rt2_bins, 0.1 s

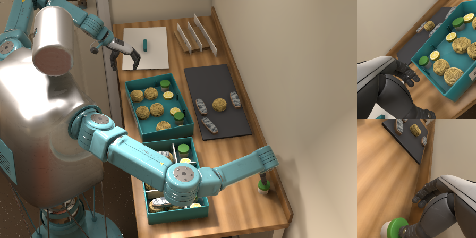R 505 -558 54, 13 -16 -98, 74 67 -1, 51, tips 16 14 125, 21 79 125, 4 79 125. L 458 140 118, 0 0 -100, -83 56 0, 63, tips 15 -8 125, 21 -86 125, 4 -86 125. Base. Camera -418 -1138 1386, 47 52 -71, 74 -67 0

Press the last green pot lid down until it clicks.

0 122 123 128 129 129 138 121 128 128 127 128 128 128 128 128 128 128 128 128 128 128 128 86 128 128 128 128 128 128 128 128 128 128 128 128
